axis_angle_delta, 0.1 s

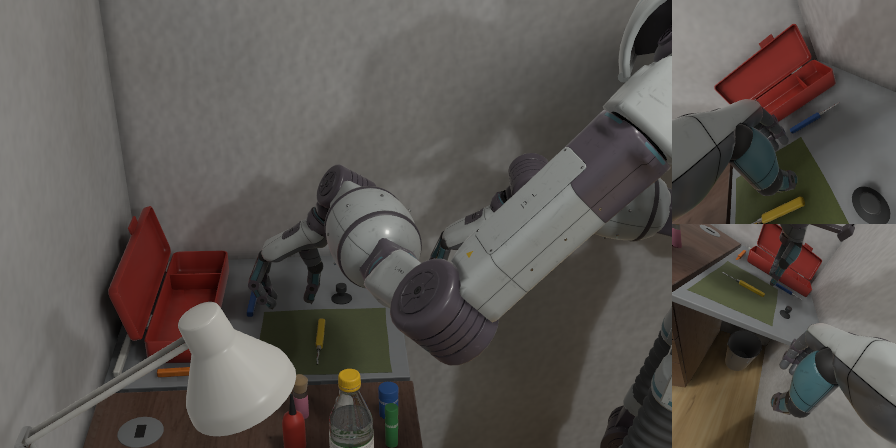R 398 -102 34, 0 -1 -100, 99 11 0, 46, tips 21 25 153, 30 92 154, 6 91 154. L 690 86 62, 0 1 -100, -94 -34 0, 50, tips 21 -22 153, 30 -92 154, 6 -92 154. Base. Camera 1 1491 1043, 34 -81 -47, -93 -37 -4

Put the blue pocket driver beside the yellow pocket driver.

right position: 0.0 0.0 0.0; rotation: 0.96 0.26 0.10 0.1; gripper: 4.6; thumb: 0.0 0.0 0.0; index: 0.0 0.0 0.0; middle: 0.0 0.0 0.0
left position: 4.8 -2.2 0.1; rotation: -0.13 -0.50 -0.86 0.9; gripper: 5.1; thumb: 0.0 0.0 0.0; index: 0.0 -0.1 0.0; middle: 0.0 -0.1 0.0
base: 0.0 0.0 0.0
